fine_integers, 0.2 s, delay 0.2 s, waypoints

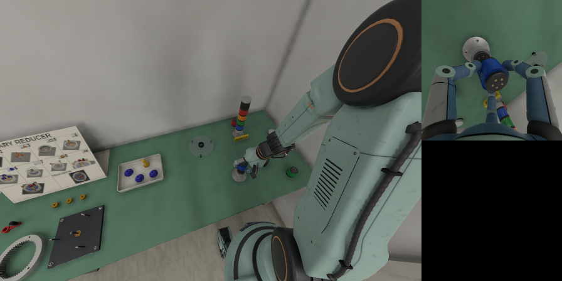R 324 -7 118, 18 31 -93, 83 47 31, 45, tips 0 -30 145, 26 15 145, -27 16 146. Base. Camera 44 198 748, 58 -10 -81, -17 -99 0
32440,-718,11793,15117,26907,5738,4463,0,-2980,14522,2568,1486,14535,-2733,1561,14577,0,0,0

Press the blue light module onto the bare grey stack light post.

31428,-758,9692,15139,26903,5857,2992,0,-789,13532,-321,-26,13035,304,-208,12868,-11,1,-1
